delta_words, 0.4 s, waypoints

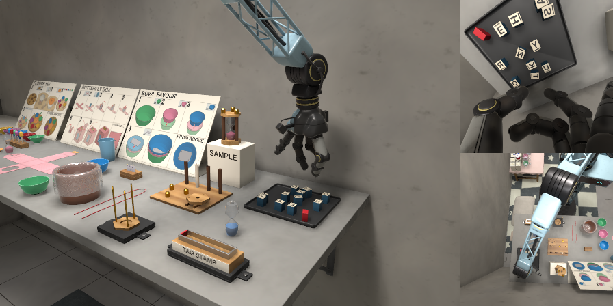R 230 323 950, 11 99 9, -41 -4 91, 28, tips 0 -27 176, 30 126 156, 0 25 178, -30 -25 119. Base. Camera 423, 0 29 96, 100 1 0

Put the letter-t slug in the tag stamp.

R right 2 down 3 near 1 tipnear 3 tipleft 8 close 1t500500500i500500500m500500500r500500500 B500500500
